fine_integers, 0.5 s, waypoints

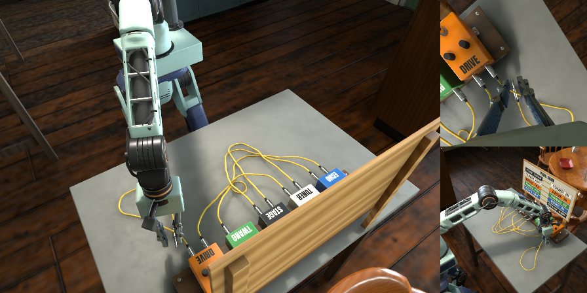R 655 -275 59, 15 -7 -99, -37 -93 1, 22. Base. Camera 1004 -338 769, -56 35 -75, 55 83 -2
65499,-27531,5937,30385,-5900,2444,2220,0,0,0

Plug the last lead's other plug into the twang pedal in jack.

65025,-27242,2362,30368,-5888,2549,2221,-2,1,0
